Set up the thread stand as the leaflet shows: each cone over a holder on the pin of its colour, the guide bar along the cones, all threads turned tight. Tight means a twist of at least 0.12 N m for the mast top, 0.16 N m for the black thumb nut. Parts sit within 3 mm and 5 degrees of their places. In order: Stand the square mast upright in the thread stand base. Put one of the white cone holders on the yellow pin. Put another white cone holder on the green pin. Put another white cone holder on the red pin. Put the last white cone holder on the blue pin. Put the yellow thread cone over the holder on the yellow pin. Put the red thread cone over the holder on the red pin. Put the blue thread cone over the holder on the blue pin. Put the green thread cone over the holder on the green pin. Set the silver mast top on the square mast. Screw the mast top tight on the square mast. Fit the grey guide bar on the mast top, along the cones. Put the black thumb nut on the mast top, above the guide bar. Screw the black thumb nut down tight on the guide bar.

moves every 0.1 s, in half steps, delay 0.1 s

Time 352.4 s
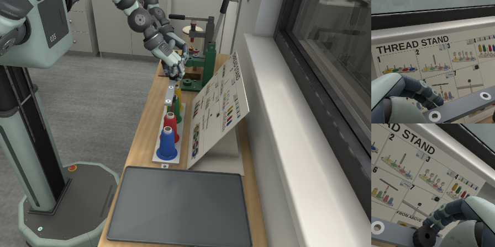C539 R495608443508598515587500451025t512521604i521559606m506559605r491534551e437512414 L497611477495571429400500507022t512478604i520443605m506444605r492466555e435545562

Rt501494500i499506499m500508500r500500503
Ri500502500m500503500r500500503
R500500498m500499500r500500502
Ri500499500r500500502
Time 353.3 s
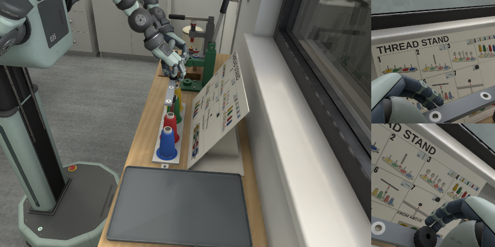C539 R496609443508599515588500453037t513514604i520564605m506564605r491534556e438512413 L497611477495571429400500507022t512478604i520443605m506444605r492466555e435545562

R500494494508430498500
R502496494510410498500
R502498494512402500500
R504496496514398500500
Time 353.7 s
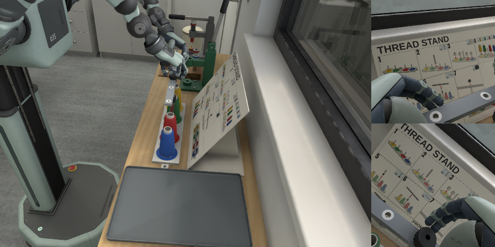C539 R496608443500598522600501498037t513514604i520564605m506564605r491534556e439511395 L497611477495571429400500507022t512478604i520443605m506444605r492466555e435545562

R504496498512398502500
R504498500510398504500
R504498502510398506500
R502500502508402508500t500501500i500499500m500499500
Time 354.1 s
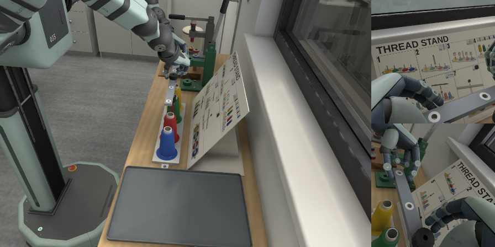C539 R496608443479595522575501567037t513514604i520564605m506564605r491534556e444521378 L497611477495571429400500507022t512478604i520443605m506444605r492466555e435545562

R500500500504418508500t500505500i500498500m500497500r500500499
R498500500502442506500t500501500i500499500m500499500r500501500
R496498500502468504500r500501500
Rm500501500r500500501
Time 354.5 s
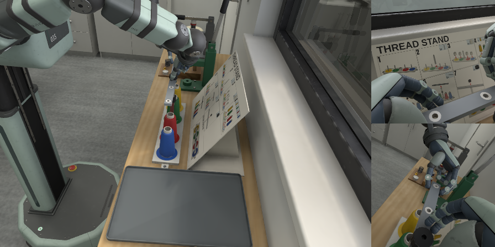C539 R497608443464593508524500597033t513517604i520563605m506562605r491534555e452533383 L497611477495571429400500507022t512478604i520443605m506444605r492466555e434545562

hold
Rr500499500
R498500498t500501500i500499500m500498500
R496502498500502500500t500504500i500496500m500495500
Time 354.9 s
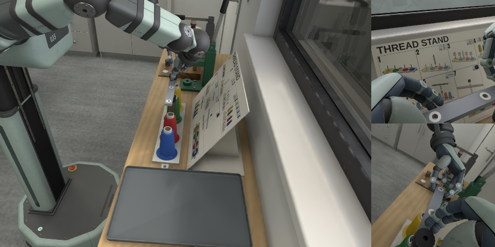C539 R496608443463593507519500598034t513516604i520563605m506563605r491534556e453534384 L497611477495571429400500507022t512478604i520443605m506444605r492466555e434545562

R494502498
R494500498500502500500t500504500i500496500m500495500
R494500498500502500500t500504500i500496500m500495500
R496500498500502500500i500496500m500495500
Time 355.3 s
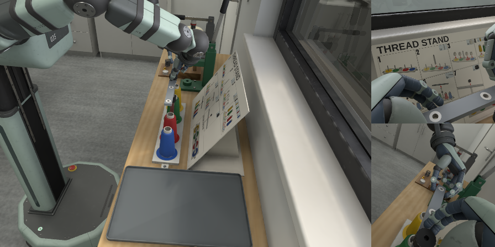C539 R496608443463593508520500598027t513519604i520559605m506558605r491533556e453534384 L497611477495571429400500507022t512478604i520443605m506444605r492466555e434545562

R496500496500504500500t500504500i500496500m500501500
R496500496500516500500t500499500i500495500m500501500
R496500494500532500500t500501500i500499500m500498499
R496500494500550500500t502518494i499492497m499488496r500501499
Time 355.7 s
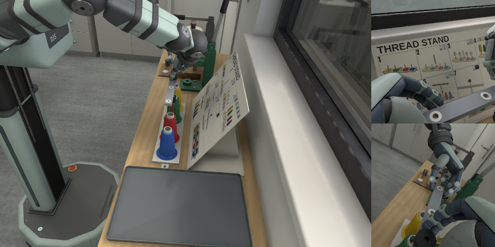C539 R496608444464593510525500597023t512521605i520556606m506558605r491533556e452533383 L497611477495571429400500507022t512478604i520443605m506444605r492466555e434545562

R496500494498562500500t504536484i498483493m499480492r500500497e475472464
R496498494498570500500t507545473i497477489m498475487
R496498494500568500500m498475487r500500498
R496498494500556500500i497477489m497474486r500500498
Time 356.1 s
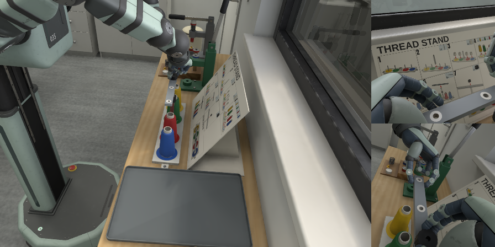C539 R495608443471593523563501577019t512524604i520554605m507557605r491534553e446526375 L497611477495571429400500507022t512478604i520443605m506444605r492466555e434545562

R498498494500540500500i499476489r500500498
R498498494500522500500m499475487r500500498
R498498494
R498498496500502500500t506543473i495478490r500500498
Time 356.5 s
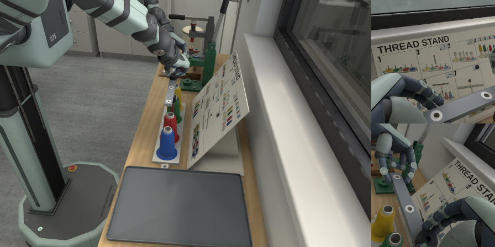C539 R495608444480593531584500555018t513524604i522553605m505557605r491534551e443522374 L497611477495570429400500507022t512478604i520443605m506444605r492466555e435545562

Ri494482491m498474486
hold
R500498494500502500500i495481491r500501498
R498498494500516500500
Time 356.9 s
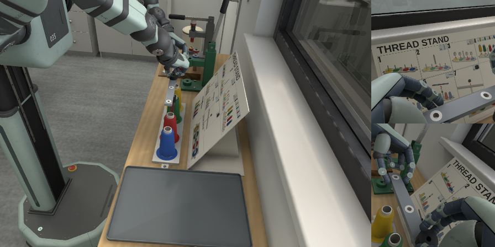C539 R495608444480593532584500554016t513524604i523550604m506557605r491534549e443522374 L497611477495571429400500507022t512478604i520443605m506444605r492466555e435545562

R498500494498536500500i495483492
R498506488496560502500
R498510484498574504500t504537475i501480491m497474487r500501499
R492508484498566502500t501524483m497475487
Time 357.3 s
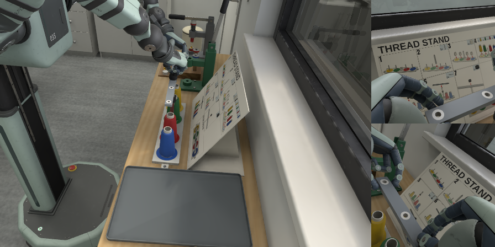C539 R496607445489593536595499531000t519543597i517547602m507553605r491535548e442519376 L497611478495570429400500507022t512478604i520443605m506443605r492466555e435545562

R486504486498548502500t501521484i498478490r500501499
R482500494500526502500t501520485i496476489m498478488 Lt501499500
R480500500500510502500t501521484r500501500
Rt501519486
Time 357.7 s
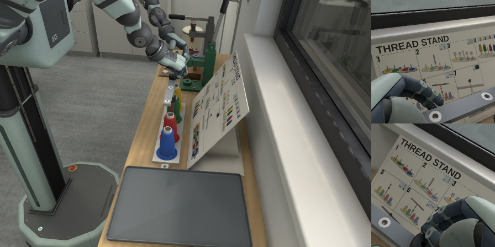C539 R497608443503592538600499495000t517547596i519550605m505548604r491536547e441515385 L497611477495571429400500508023t512479604i520443605m506443605r492466555e435545562

Rt501517488i497477490m499479488
Rt500514491i497479491m499481489
R494496498500500500500t500513492i497480492m499482490
hold
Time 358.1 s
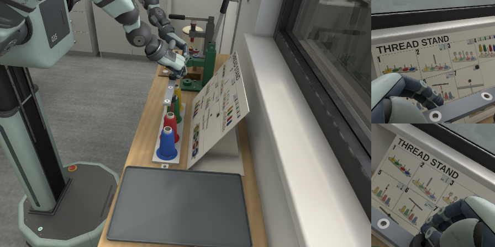C539 R497607443504592538600498493000t517547597i519550605m505548605r491537547e440514385 L497611477495571429400500507022t513478604i520443605m506443605r492466555e434545562

Rt500515490m499482490
Ri494484493
Rt502512493i495489495m499482490
R496498498500500500500t499480509i499506502m501501500r500498504
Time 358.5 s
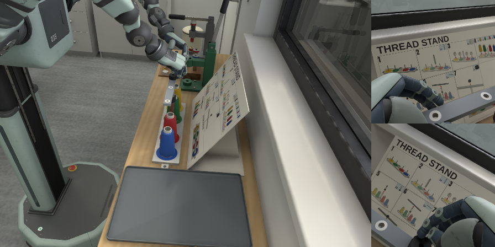C539 R498607443505592538600498493000t514552595i521540603m504546605r491537547e440514385 L497611477495571429400500507022t513478604i520443605m506443605r492466555e434545562

Ri500508502m501502500r500497509
Rt499480509i501510502
Rt499482507i501506502m501502500r500500505
Ri501504502m501500500r500500502 Li500501500
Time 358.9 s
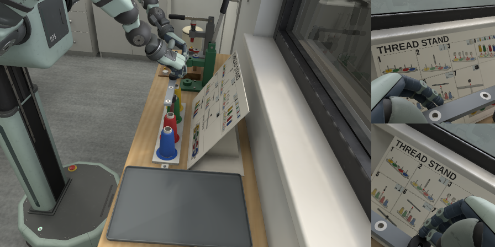C539 R498607443506592538600497492000t513548598i520544604m504547605r491534554e440514385 L497611477495571429400500507022t513478604i520443605m506443605r492466555e434545562

Rt498483506
Rt498483506i501504502
Ri502505502
R496498498t497483505
Ri502505502
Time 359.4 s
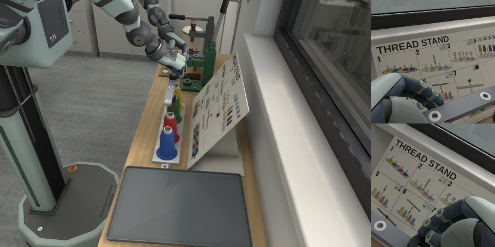C539 R498607443505592538600497492000t513546598i521544605m505546605r492534556e441514385 L497611477495571429400500507022t513478604i520443605m506443605r492466555e434545562

hold
R494502500t497486504i499500500
Rt497486505
Rt498486505
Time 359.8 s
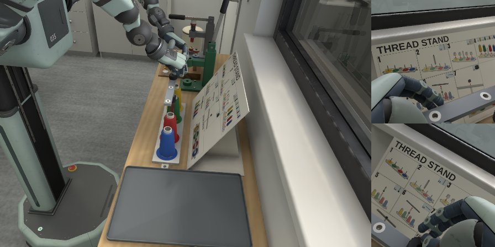C539 R498606443506592538600497492000t513538601i522549607m505547605r492534556e440514385 L497611477495571429400500507022t513478604i520444605m506443605r492466555e435545562

Rt499486505
Rt499484505i499501500m500502500
R490510500t499480504i499505499m500505500
R486512504t499475503i499508499m500509500
